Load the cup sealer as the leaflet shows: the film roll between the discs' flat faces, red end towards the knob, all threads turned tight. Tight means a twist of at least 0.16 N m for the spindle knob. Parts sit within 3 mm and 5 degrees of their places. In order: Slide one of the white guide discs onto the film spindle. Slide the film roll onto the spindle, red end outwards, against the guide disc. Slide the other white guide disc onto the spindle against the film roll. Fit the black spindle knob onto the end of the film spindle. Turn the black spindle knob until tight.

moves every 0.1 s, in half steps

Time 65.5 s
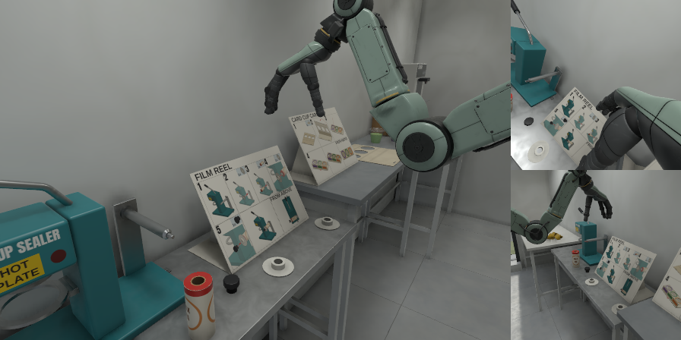C518 R526521445500600500412500547115t519487648i527625649m505626650r484626645e587532394

hold
B503500497
B512500490
B525500481
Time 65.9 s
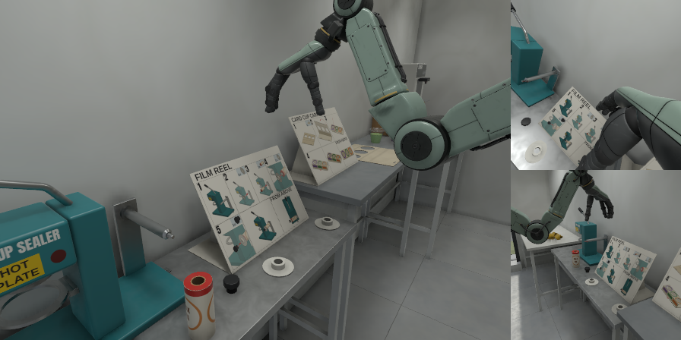C518 R527520449500600501413500549115t519487648i527625649m505626650r484626645e586532396

B536499472
R492506509 B544499464
R499504506 B550498461
B553498458
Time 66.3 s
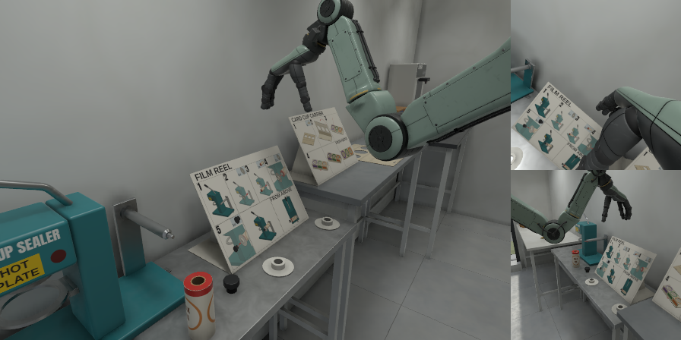C518 R524521474500600500419500558115t519487648i527625649m505626650r484626645e578532413

B553498458
B551498460
B545498464
B537499471
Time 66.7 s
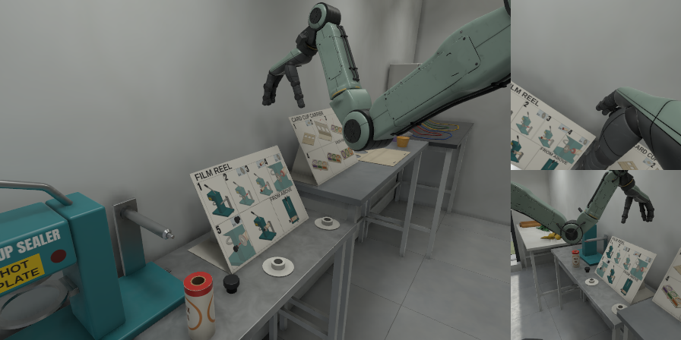C518 R524522500500600500426500568115t519487648i527625649m505626650r484626645e571532433

B527499481
R503494494 B515500489
R501496494
hold
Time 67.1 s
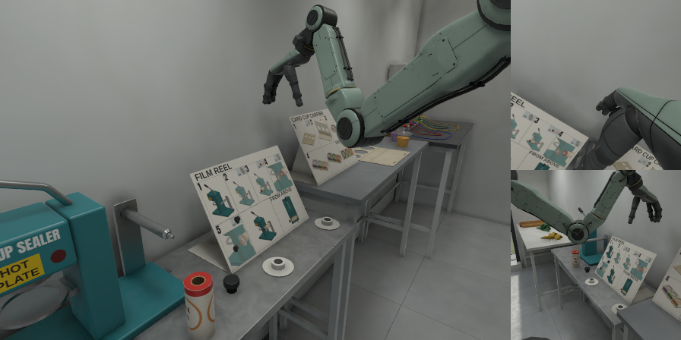C518 R524522506500600500428500570115t519487648i527625649m505626650r484626645e569532440

hold
R500500500
hold
hold
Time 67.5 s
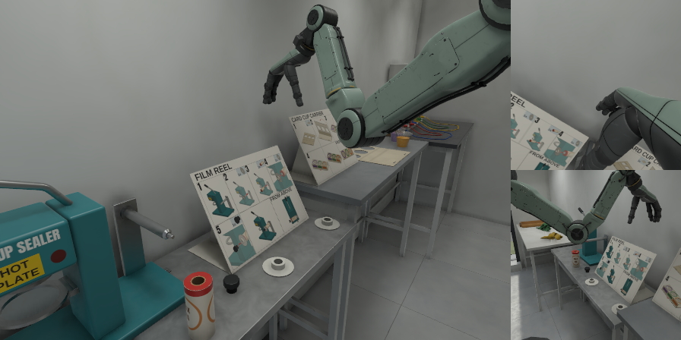C518 R525522506500600500428500570115t519487648i527625649m505626650r484626645e569532440

hold
hold
Rm500499500
Ri498500500m500486501r500492501
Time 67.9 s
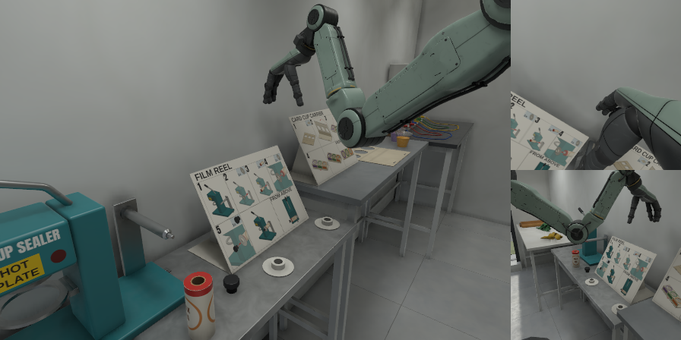C518 R525521505500600500428500570115t519487648i527625649m505626650r484626645e569532440

Ri495500500m500449484r500462497
Ri493500499m502432456r502428468
Rm503448447r502437444
Rm502479462r504467441
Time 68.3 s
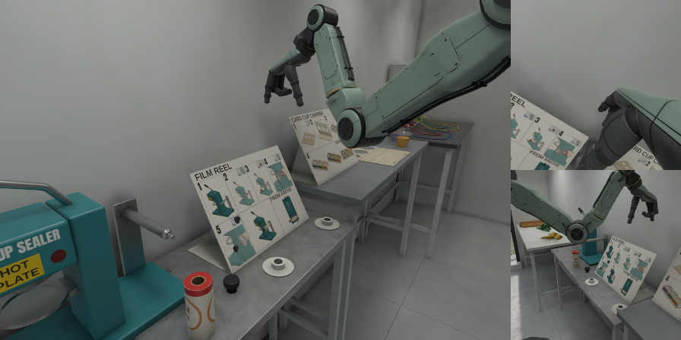C518 R525521505500600500428500570083t519487647i520625648m507554603r486551602e569532440

Rm501495484r501493466
Rm500499493
Rm500500495r500499497
hold
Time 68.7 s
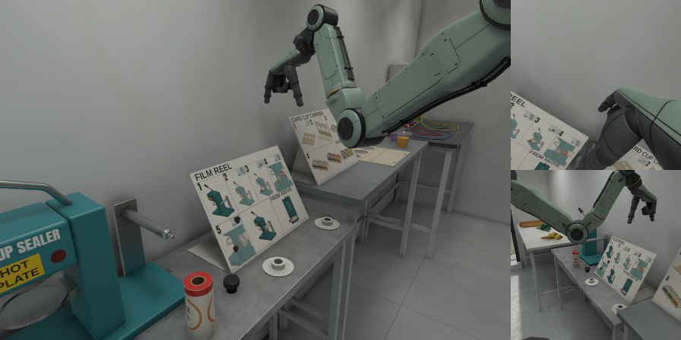C518 R525521506500600500428500570083t520487647i520625648m508552591r486548581e569532440

Rm500500498
hold
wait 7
R507516497506494499500t500502501i500492502
R516534493513490498500t500505501i500488502
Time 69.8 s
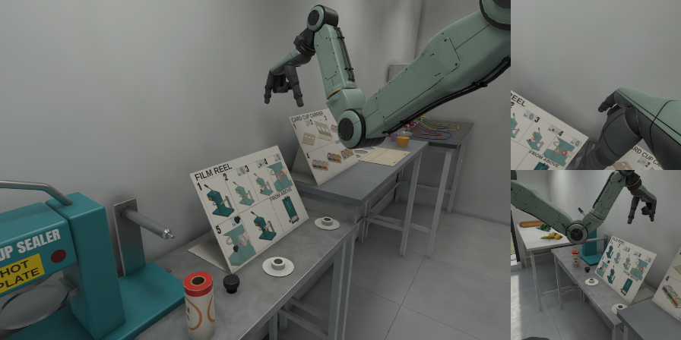C518 R525523505501600502427499568082t520487648i520623649m508552590r486548580e570534439

R525554488518484499500t500508501i500486501
R532566483523480498500t500511501i500488500
R538572483525478496500t500510501i500490500
R538572481525476496500t500507499i500490500
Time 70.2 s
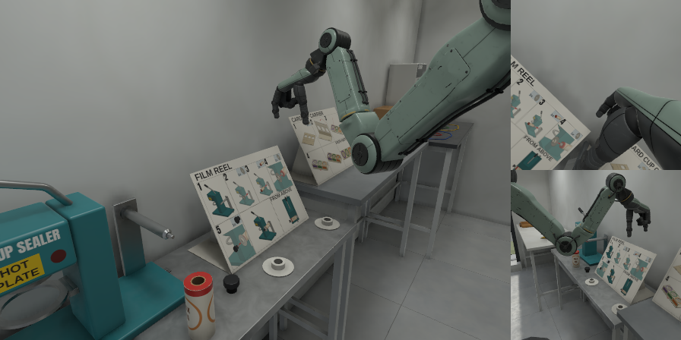C518 R531534503501599516419491558063t520498650i520608650m508552590r486548580e577548427

R537574478525478494500t500505498i500495500
R538574479525478494500t500507499i500495500
R538572479525478494500t500509500i500495500
R538572479525478494500t500510500
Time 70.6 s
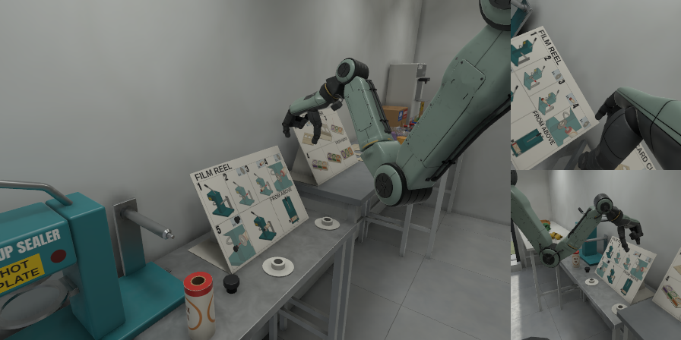C518 R541552499500592538409484538049t520508649i520598650m508552590r486548580e587561410

R539574477525478494500t500505500
R539574475525478494500t500504500
R539574475525480494500i500497500r500500499
R539576475526480493500t500511499i500489499m500500497r500501497
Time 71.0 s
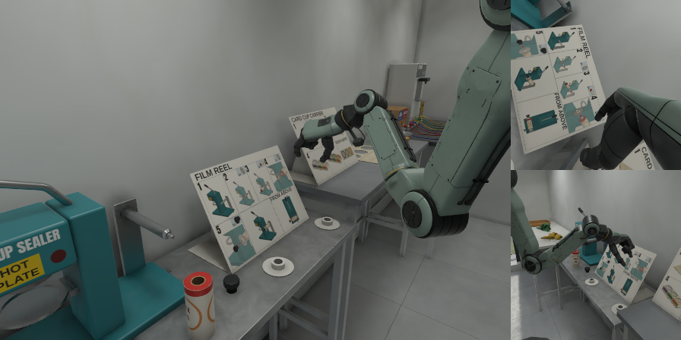C518 R549568495495583556403482518041t520514649i520595650m508552590r486548580e594569390

R537576474526480493500t500502500i499500500m501500500r500500499
R535574476528482493500m500500501r500500501
R535570476526484493500
R535568476524484492500
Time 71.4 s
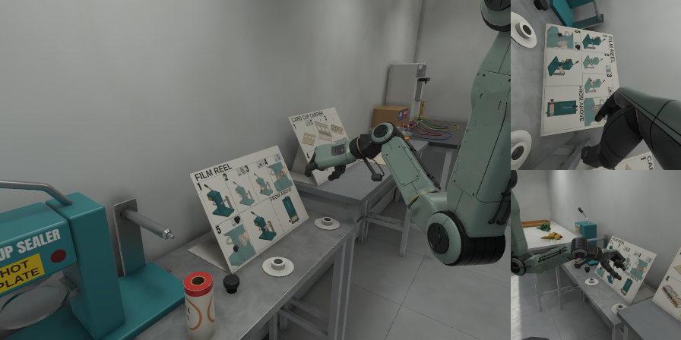C518 R556582490491572569401485503037t520517649i519594650m508552590r486548579e598573372

R533566478524486492500
R530564479524488492500
R528562479524488492500
R526562478522488492500
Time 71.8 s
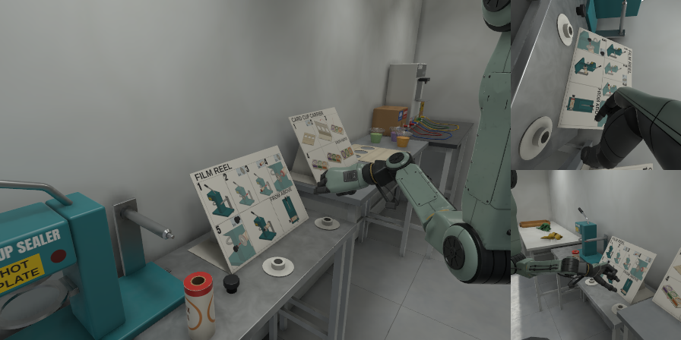C518 R564598485485557581401492488038t520516649i519595650m508552590r486548580e598573361

R526562480522488492500
R523560486520490493500
R515552495515494495500
R508540501509498496500
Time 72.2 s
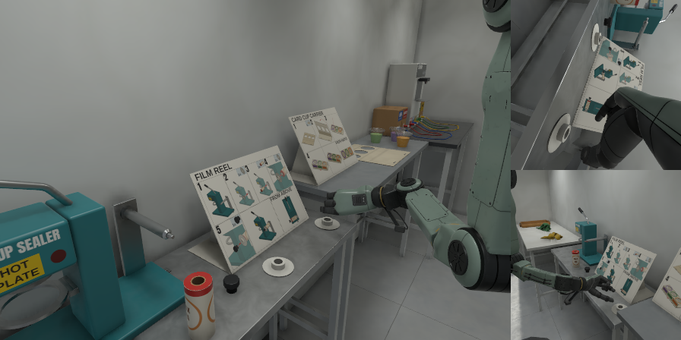C518 R568609482481546587402498480038t520516649i519595650m508552590r486548580e598573357

R504522503
R502506502500500498500
R500500500
hold
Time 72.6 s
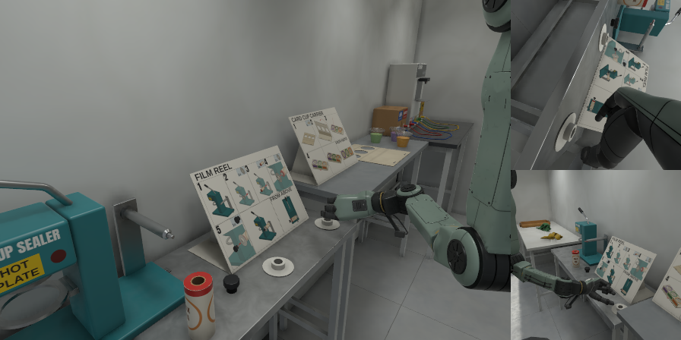C518 R569613483481544588402500479038t520516649i519595650m508552590r486548580e598573357

hold
hold
R498518512
R493536525
R492540531
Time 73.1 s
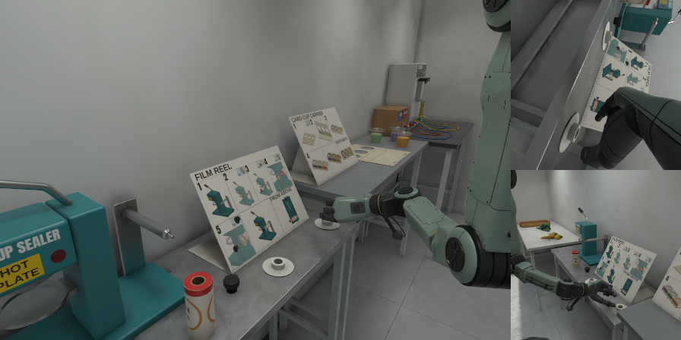C518 R568617486481544588402500479038t520516649i519595650m508552590r486548580e598573360

R495538530t499502500i500498500
R496532522500498502500t499505500i500496500
R497526518t500505500i501495500m500500499r500500499
R497520516t500501500i500499500m500500499r500500499
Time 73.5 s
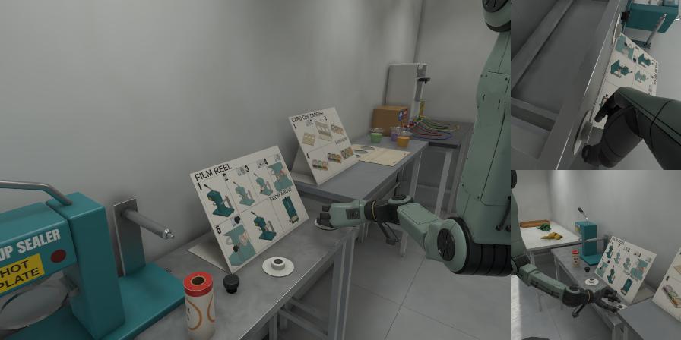C518 R567625491480544588402499478033t519520649i519592650m508552590r486548580e599573368

R496516509t500502500i500497500m500501500r501500500
R499508506t500505500i500494500m500500501r500500501
Rt500509500i500491500
Rt501511500i501489500
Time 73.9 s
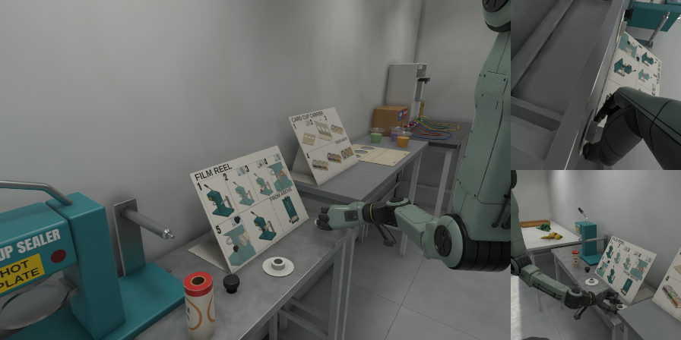C518 R567627493480544588402499478025t519525649i520586650m508552590r487548580e599573370

Rt500511500i501489500
Rt500501500i500498500
Rt501506498i501492498m500500498r500500498
Rt501513496i502485495m500499496r500500496
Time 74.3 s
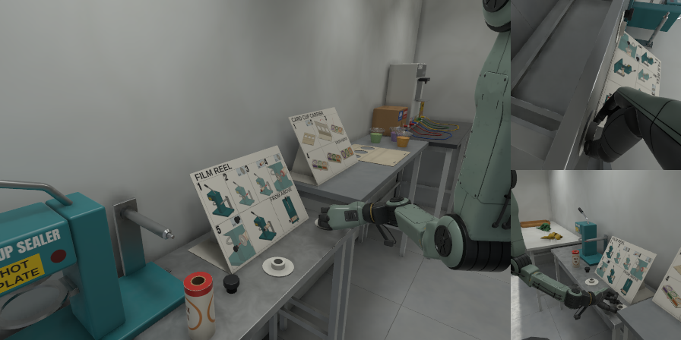C518 R567627493480544588402499478020t519529649i520582651m508552590r486548580e599573370

Rt502518495i503481494
Rm500500496r500500496
Rt502519495i503481495m500500496r500500497
R498498500m500500496r500500497
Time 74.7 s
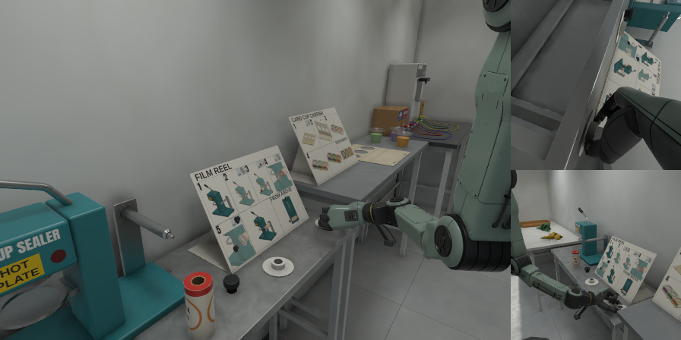C518 R567627493480544588402499478018t520530648i521581650m508552585r486548575e599573370

R498494500m500500496r500501497
R500486500
R500478500t501518496m500500496r500501497
R500474500
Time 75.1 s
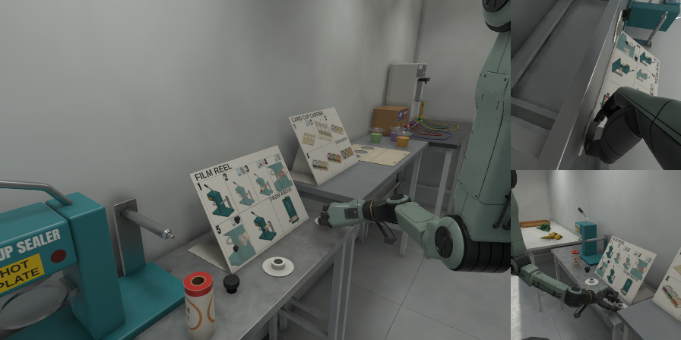C518 R566625493480544588402499478017t520530648i521581650m508552580r486549572e599573369

R500474500m500501497r500501497
R500476500
R500482500
R500492500m500501499r500501498
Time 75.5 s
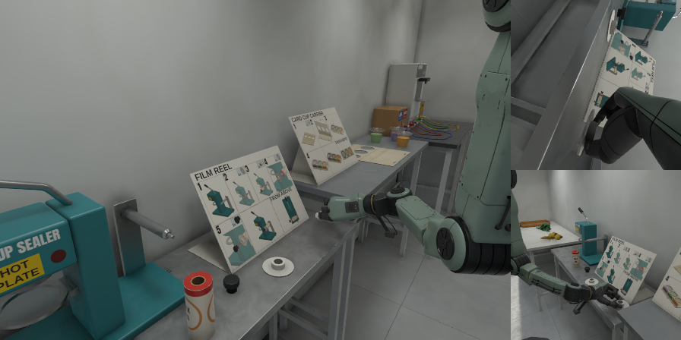C518 R566619493480544588402499478018t520530648i521581650m508553577r486551569e599573368

hold
hold
R486492485494496499500
R467484470489490496500
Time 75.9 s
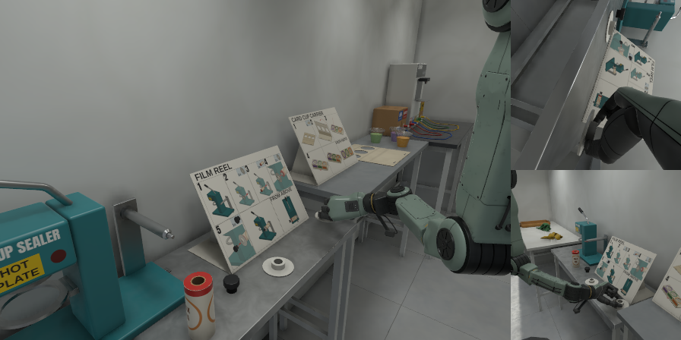C518 R565618491479546587403499477018t520530648i521581650m508554576r486551567e599573367

R449476454481484494500
R437470444474480495500
R434468441470480495500
R432468439471480493500
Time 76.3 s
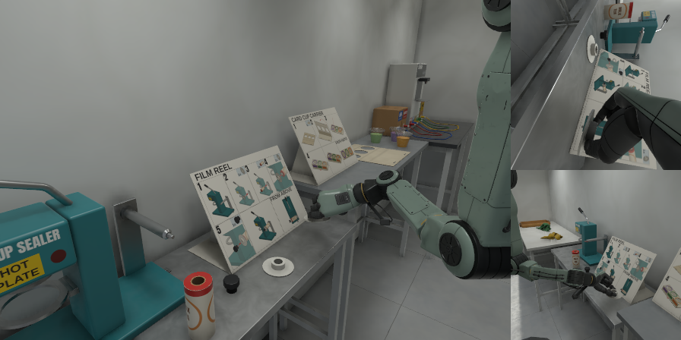C518 R552613479472561574406499465018t520530648i521581650m508554576r486551567e599573365

R432466439471480493500
R430466436469480492500
R430466438469480492500
R430466438471480493500
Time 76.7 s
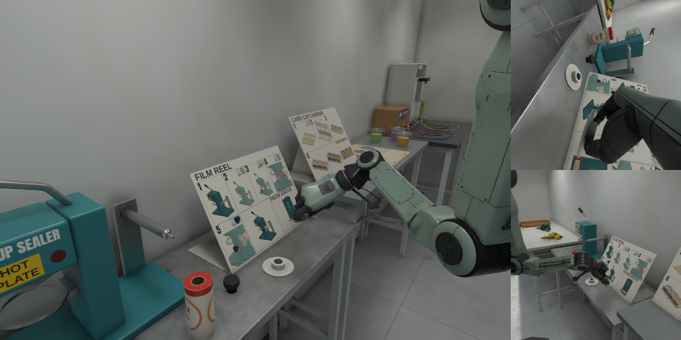C518 R537606464468578554412496453018t520530648i521581650m508554576r486551567e598573368

R430466436471480491500
R430464436469482490500
R430464438469482490500
R430464438469482490500
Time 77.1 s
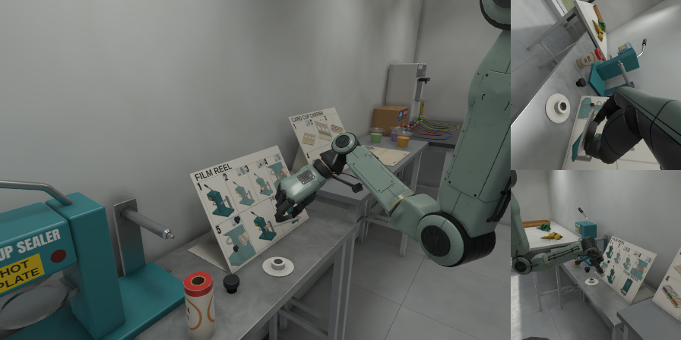C518 R522599449469590531418492443018t520530648i521581650m508554576r486551567e594572376

R430464436471482491500
R429466434471482491500
R429466434471482491500
R431466434471484491500
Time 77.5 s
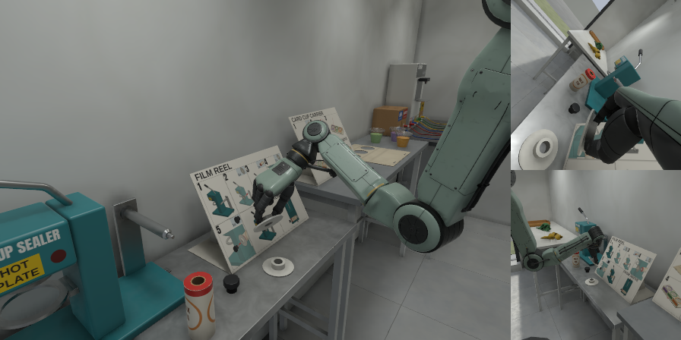C518 R507592433475596508425486435018t520530648i521581650m508554576r486551567e585570385

R431466434471484491500
R430466436472484489500
R430464436472484489500
R430464436472486489500
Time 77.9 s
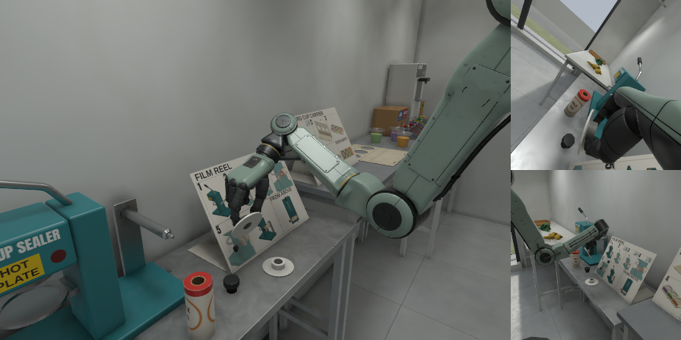C518 R494586420483598489430480431018t520530648i521581650m508554576r486551567e573565392

R428464436474486489500
R428464436474486489500
R428468438472486489500
R428476440472486487500
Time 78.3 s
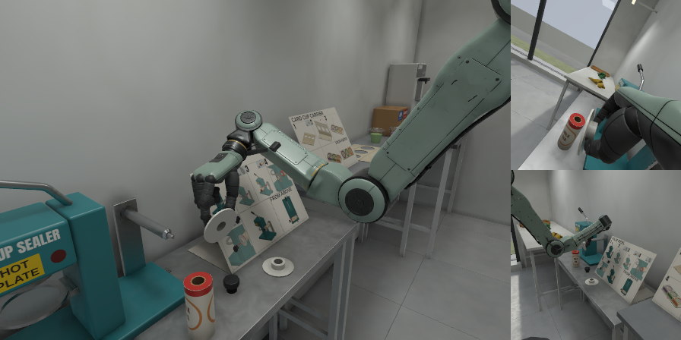C518 R477577402497594466436472428018t520530648i521581650m508554576r486551567e558559396

R432494449474488485500
R439508458476490485500
R445516469480492486500
R450518483486494489500
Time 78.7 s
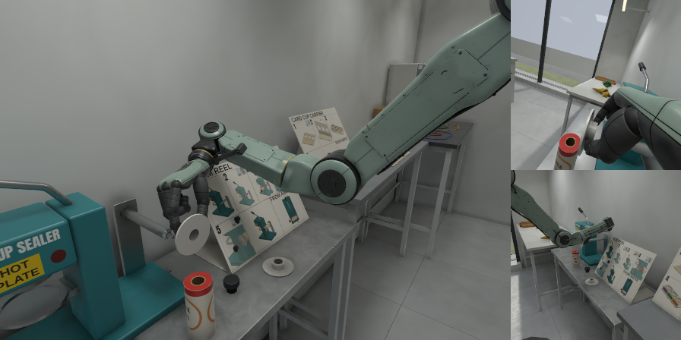C518 R465577393511587451439467428018t520530648i521581650m508554576r486551567e544549399

R458516494489498494500
R468508506494500497500
R482502509
R493500505
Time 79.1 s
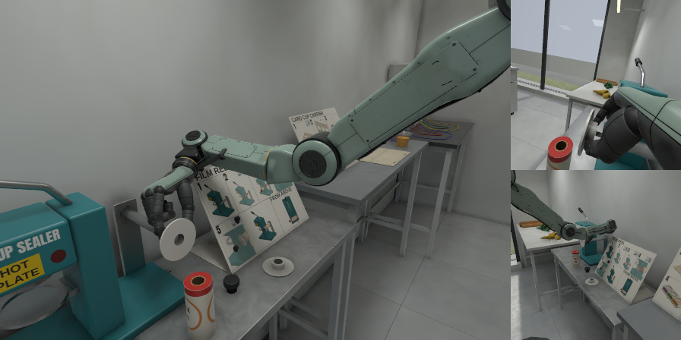C518 R457580392517582446439466429018t520530648i521581650m508554576r486551567e536541403

hold
hold
R493500505502502502500
R486500512502504502500
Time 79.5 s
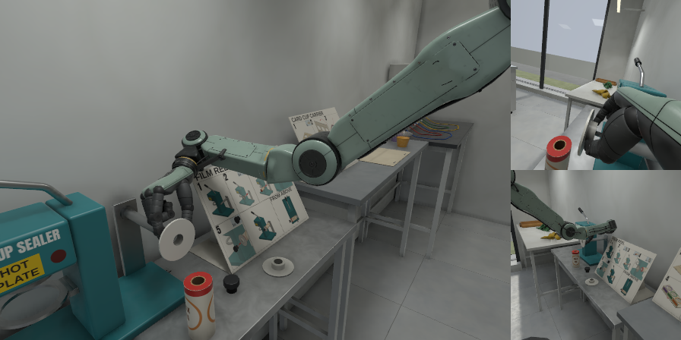C518 R457580392516583446439466429018t520530648i521581650m508554576r486551567e535541403

R485500514502504502500
R485500514504502503500
R483498513
R483498513502500502500
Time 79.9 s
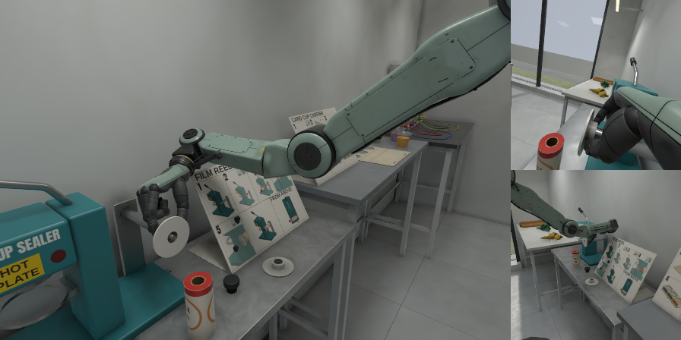C518 R453580395514584447438466429018t520530648i521581650m508554576r486551567e533537405

R488500512503502505500
R490498510507504507500
R490498508506504509500t502518496
R490498508506504509500
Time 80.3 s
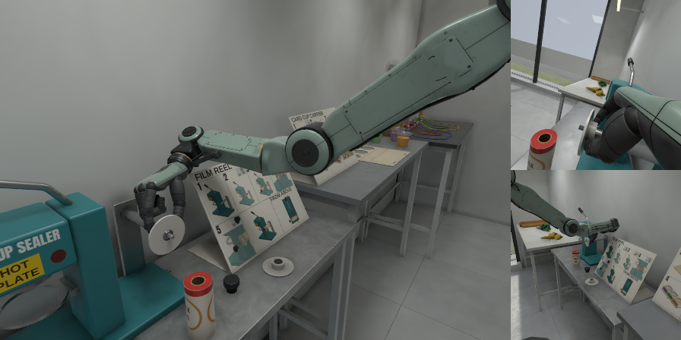C518 R450580398508586450438465429018t520530648i521581650m508554576r486551567e533537406

R492500509507504507500
R493500507505504505500
hold
hold
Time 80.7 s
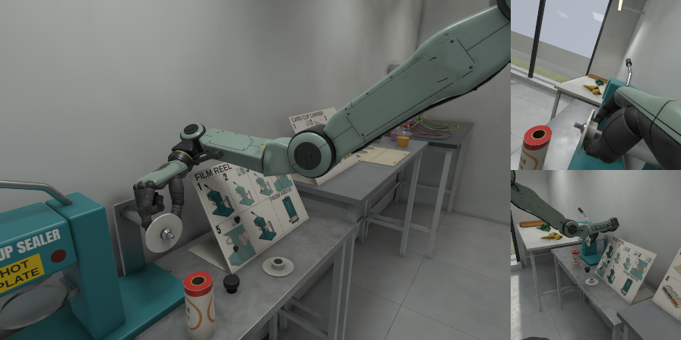C518 R448580399504588453438466430018t520530648i521581650m508554576r486551567e534538405

hold
Rt501509498i501490498
Rt501500500i500499500
Rt500499500i500501500
hold
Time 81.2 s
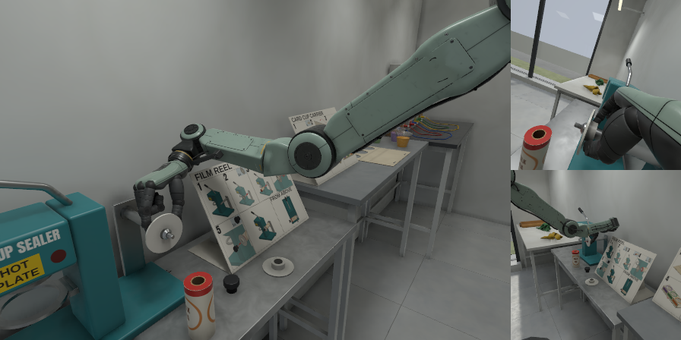C518 R448580399504588453438466430021t520528649i521583650m508554576r486551567e534538405

Rt499500500i500501500
Rt500499500
Rt500495500i500505500m500500501r500500501
Rt500491500i500509500m500499506r500498506
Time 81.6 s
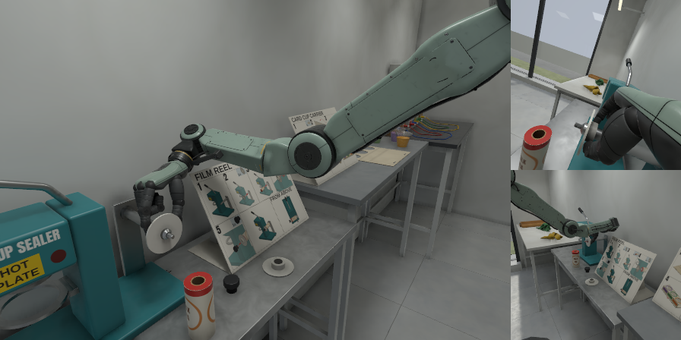C518 R448580399504588453438466430026t520525649i520586650m508554577r486551567e534538405

Rt499489500i499511500m500500507r500497509
R500496500t499493500m500500507r500497508
R503486505t500497500m500500507r500499506
R506478509500502500500m500499506r500500504
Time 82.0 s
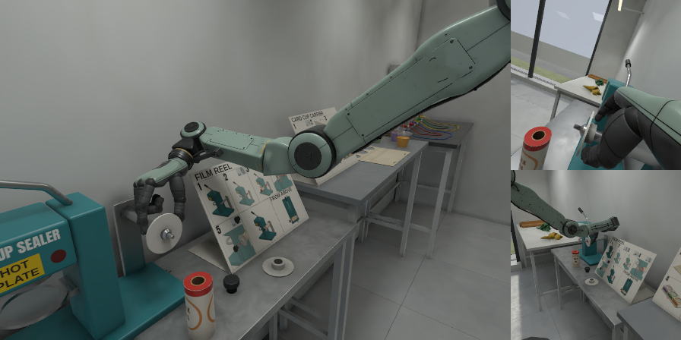C518 R448578400504588453438466430038t519516649i520595650m508553587r486548577e534538405

R507476516498504500500
R508476522498510498500m500500502
R512476537497520495500r500500501
R519480550495530493500
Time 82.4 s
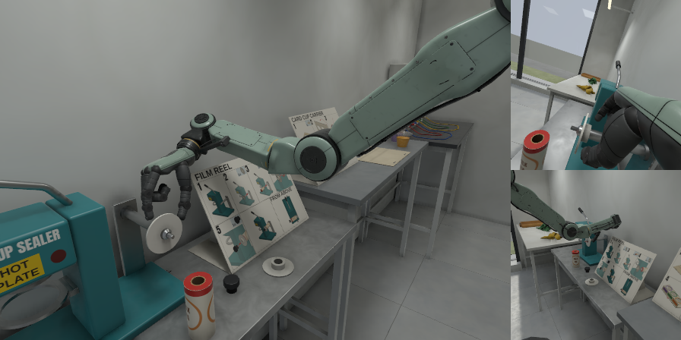C518 R451573407500587452429466439038t520516649i520595650m508553589r486548579e537541407

R529488550492538490500
R539498542488544488500
R546510529486548485500
R550518517486548485500
